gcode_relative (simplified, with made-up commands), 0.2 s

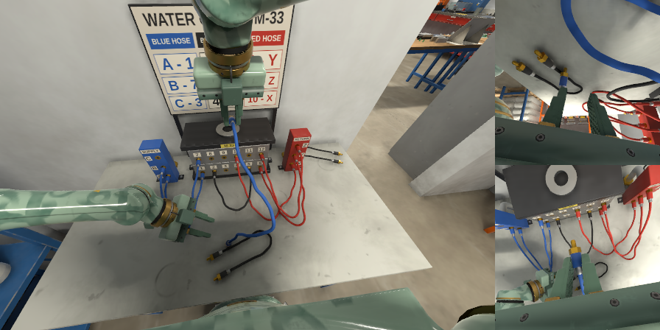R 454 -13 376, 25 2 -97, 1 -100 -2, 14. L 336 85 91, -4 -65 -76, 95 -26 17, 32. Base. Camera 135 -9 579, 66 -8 -75, -12 -99 0

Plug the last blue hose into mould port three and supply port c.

T1 G91 G1 X0.0 Y0.0 Z0.0 A0.0 B0.0 C0.0 S0.0
